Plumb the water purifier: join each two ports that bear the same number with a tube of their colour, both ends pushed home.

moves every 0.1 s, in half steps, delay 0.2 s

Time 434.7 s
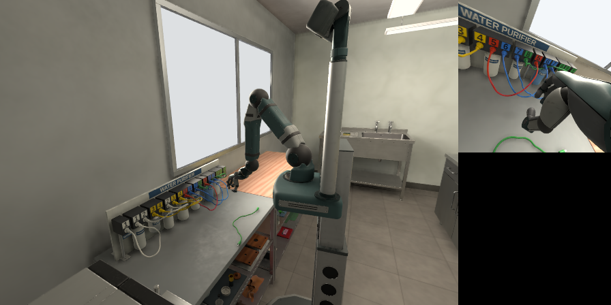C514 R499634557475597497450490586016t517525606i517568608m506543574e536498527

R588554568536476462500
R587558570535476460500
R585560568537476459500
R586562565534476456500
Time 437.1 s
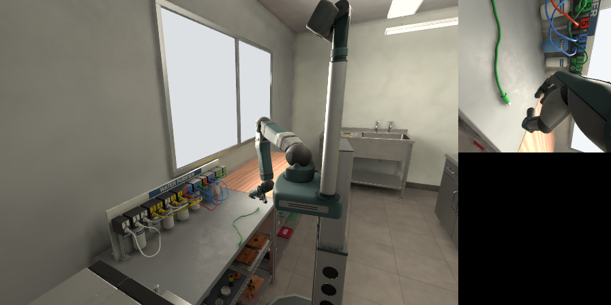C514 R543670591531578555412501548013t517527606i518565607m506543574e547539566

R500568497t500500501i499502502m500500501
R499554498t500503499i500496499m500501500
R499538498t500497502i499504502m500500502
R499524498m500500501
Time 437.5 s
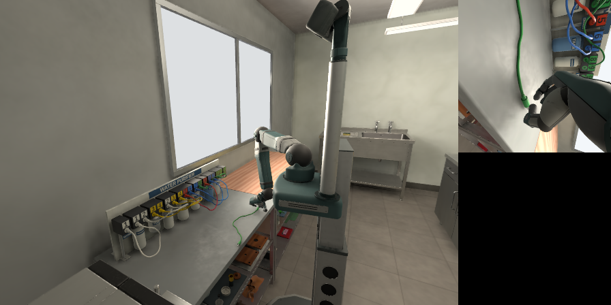C514 R543683591531578555412501548006t518532605i518562607m506543573e546553568

R499512498
hold
hold
Rt500505500i500496500
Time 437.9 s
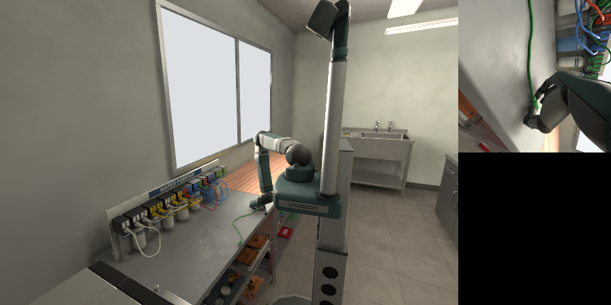C514 R542686590531578555412501548008t517530606i518564607m506543574e546556568

R500502500
hold
Ri500496501
Rt501500499i501497499
Rt502508495i502490495m500500497
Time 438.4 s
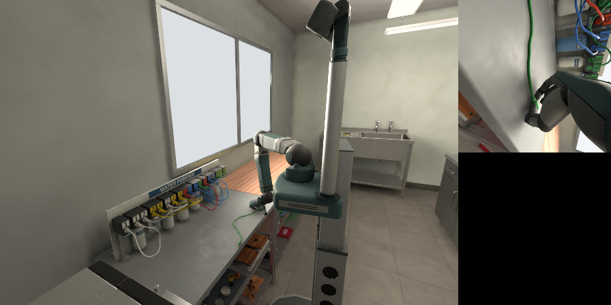C514 R542686590531578555412501548003t517534606i518561607m506543574e546556568

Rt502516490i503484490
Rt502518489i503483489m500500497
Rt502520489i503481489m500500497
Ri502481488m500500497
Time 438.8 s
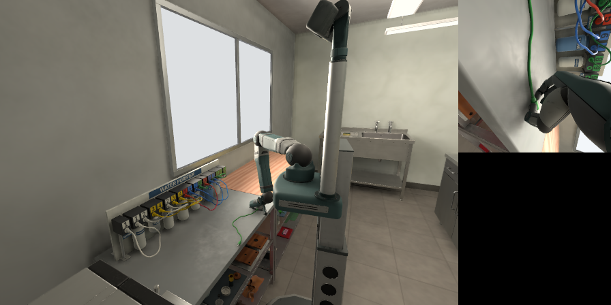C514 R542686591531578555412501548002t518535605i520559607m506543572e546556568

Rm500500497
Rm500500497
hold
Rm500500497
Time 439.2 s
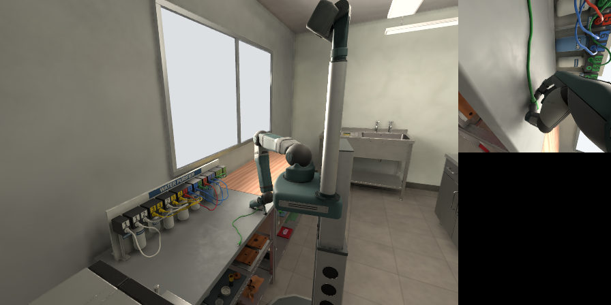C514 R542686590531578555412500548001t518535606i519559607m506543567e546556568

R503500500
R501488502i503481487m500500497
R501472504500498497500
R502450516502496493500t502518489i503482488m500501498
R503438530501494489500t502514492i502485491
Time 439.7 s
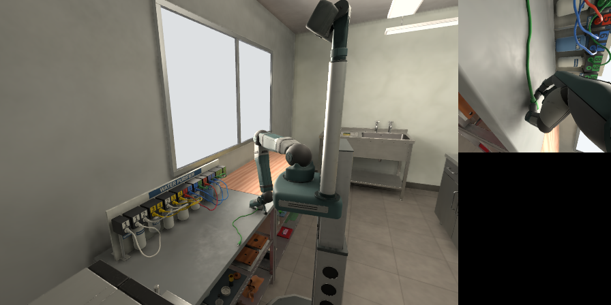C514 R542685591531578555412501548001t518535606i519559608m506544564e546556568

R502430549501488482500t501510495i501489494m500501498
R502426562503484475500t501508496i501490495m500501499
R502432562502480470500
R501440557502478470500t501511494i502489493
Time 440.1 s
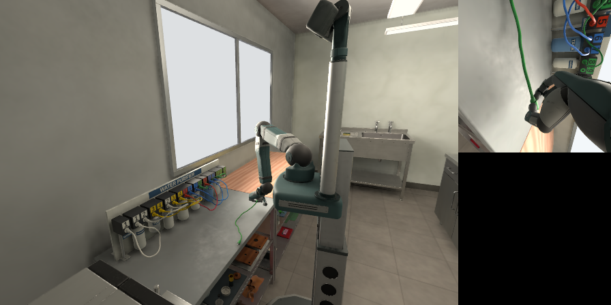C514 R543670600536573559409511541002t518535606i518559608m506545562e549538566

R496448551502476470500t501513493i503487492
R494452548502474470500t501515491i503485490m500500501
R491456545502474473500t502517490i503483489
R489458541502474473500t502515491
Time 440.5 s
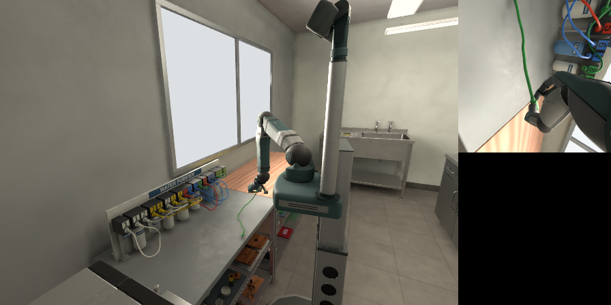C514 R542658611539564566408530526002t518535606i521559608m506545562e551526562

R488458540502474473500t503513493i501485490
R485458539502472473500t503509496i501489493m500500499
R484462538503472475500t502508496i501491494
R481462537502472476500
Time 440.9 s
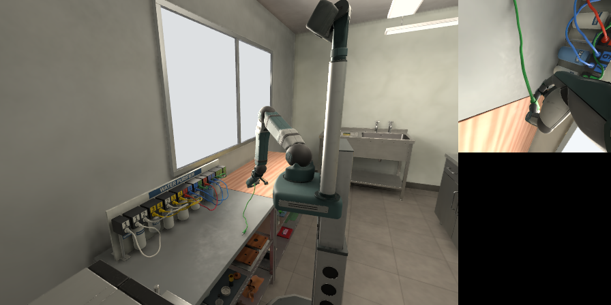C514 R540649619537555575412547509002t518535606i518559608m506545563e552519558

R478462537502472476500t501510495i502489493
R477462538502472476500t500508496i501491495
R475464537502470476500t501510495i502489493m500500501
R474466535502470476500t500508497i500491495
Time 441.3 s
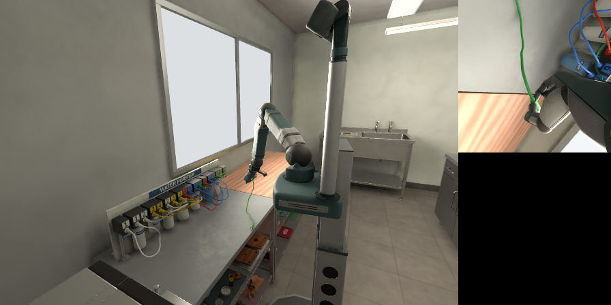C514 R535642627530548582422562493002t518535606i520559608m506545562e552515556

R473472534502470476500t501509496i502490494
R473474534501470479500t500508497i500491495
R469478534501470479500
R464480535501470479500t501508497
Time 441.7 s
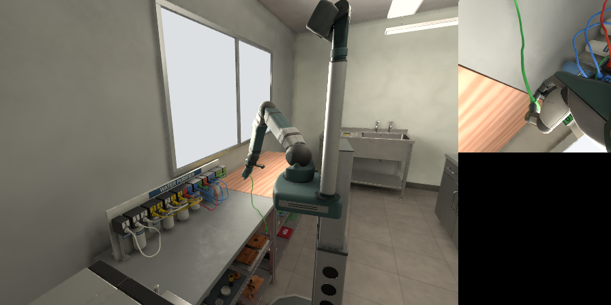C514 R529635635520543588436574479002t518535606i519559608m506545563e551514554

R457488536501468479500t501508496
R453494537503468480500
R442506540503468480500t501509496i502490494
R431514541502468483500t501508496i502491494
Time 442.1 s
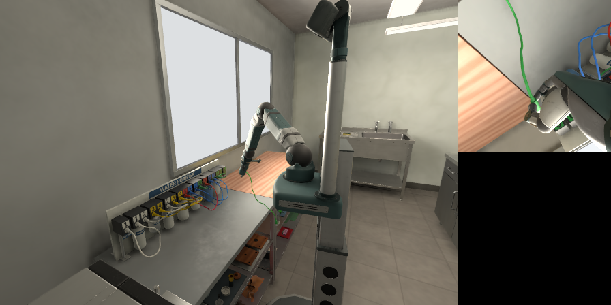C514 R521632642506540592454583467002t518535606i518559608m506545563e549516555

R420526544503470485500
R414532546503472488500t501510495i502489493
R420534544501480492500t501512494i503487492
R434530539500488497500t501514493i503486491
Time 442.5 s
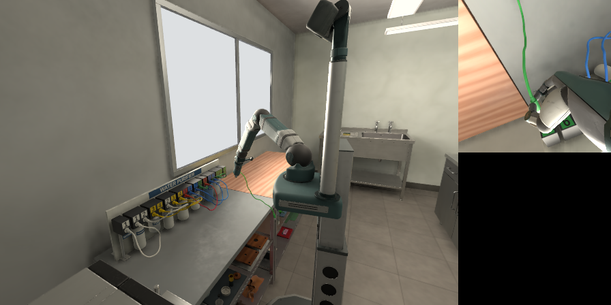C514 R505637651491538592471587461002t519535606i518559607m506545563e542528559

R452522530t501516491i503484489
R470514520500496500500t501518490i504482488
R485506509500498500500t501515492i503485490m500500499
Rt500510495i501489493
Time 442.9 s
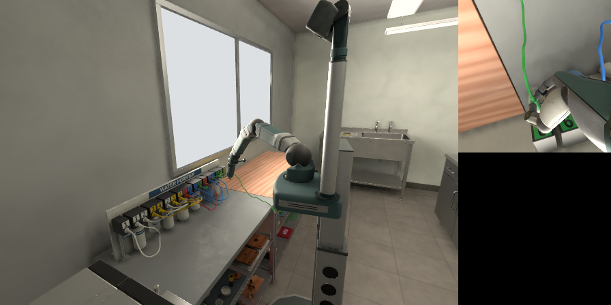C514 R494642658486539591475588459001t518535606i520558607m506545563e538540561

R497500500t500507497i501491495
hold
hold
hold
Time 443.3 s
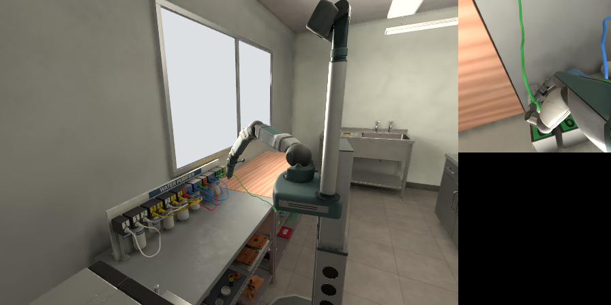C514 R493642658486539591475588459002t518535606i518558607m506545562e537541562

hold
hold
hold
hold
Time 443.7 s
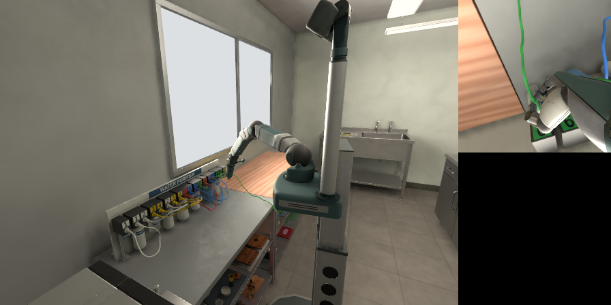C514 R493642658486538591475588459002t518535606i518558607m506545562e537541562

hold
hold
hold
hold
hold
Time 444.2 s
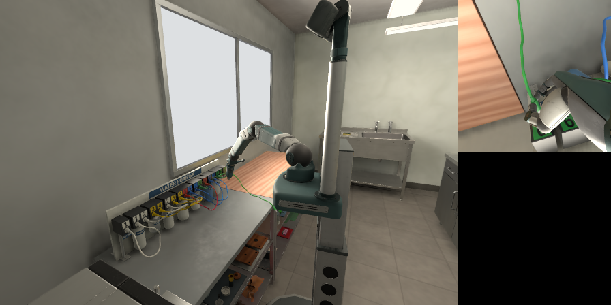C514 R493642658486538591475588459002t518535606i518558607m506545562e537541562

R500500500497502500500
R500498503490506497500
R500498503482508496500
R498500504479510496500
R495500504478512494500
R494500505478512494500
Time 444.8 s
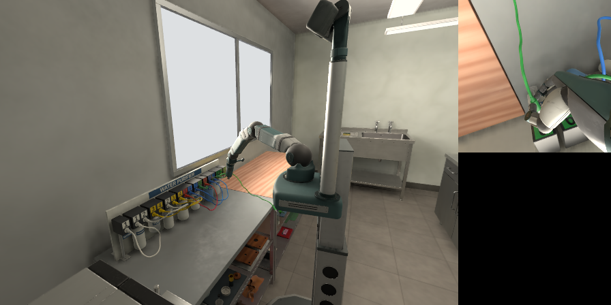C514 R494642659490546588475585453002t518535606i518558607m506545562e537544562

R494500505481512495500
R494500505
R492500506
R492500506500500500500
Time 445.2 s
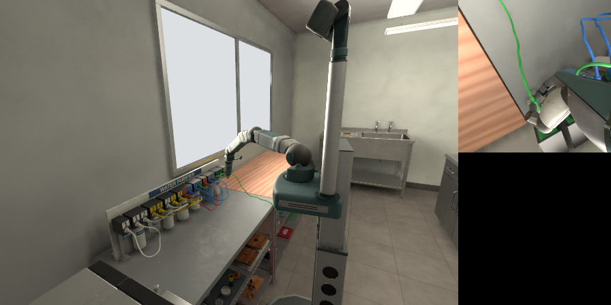C514 R493643659499559581474578443002t518535606i518558607m506545562e536552563

R491500505
R492500503506494501500
R496500501511490501500
R497498500515488503500t500509496i502490493m500500501
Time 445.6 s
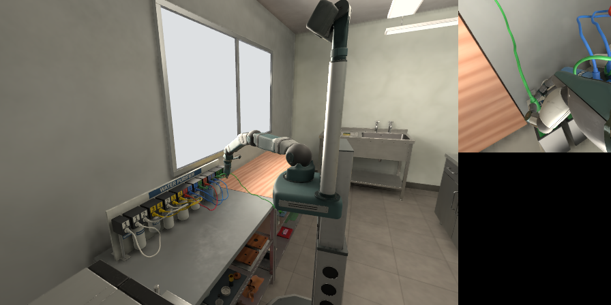C514 R491643660499559581474578443002t518535606i518558607m506545562e535555563

R496498501514490502500t500511495i503488492
R492498503t500514493i503486490
R489498506503498500500t501516492i503484489
R488500507t501518490i501483488
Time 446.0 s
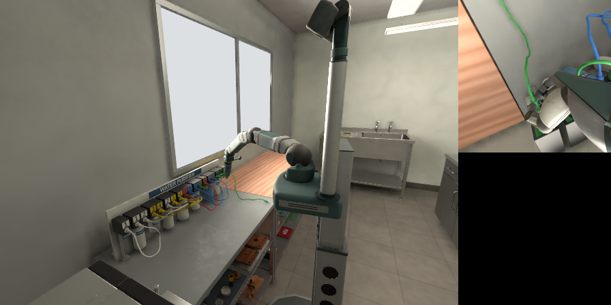C514 R490642661492551586476583449002t519535606i521558607m506545563e536550563

R485498509t501519490i502482487
R485496509
R485494509
R500500500500500500500
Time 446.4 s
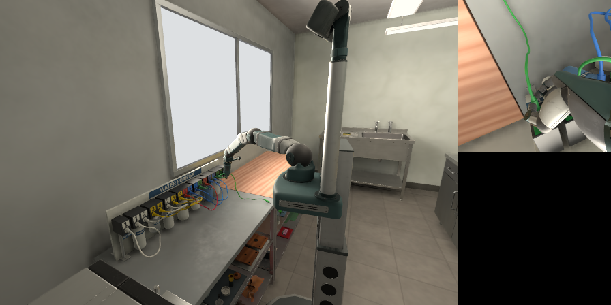C514 R489643662491551586477582448001t519535606i519558607m506545563e535553563

R502498499
Rt500519488i503482488
hold
hold
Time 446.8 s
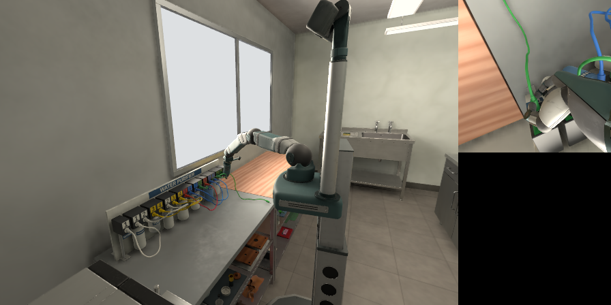C514 R489643662491551586477582448001t520535606i519558607m506545563e535552563

hold
R494496505498498497500
R489496509494496495500
R486496511
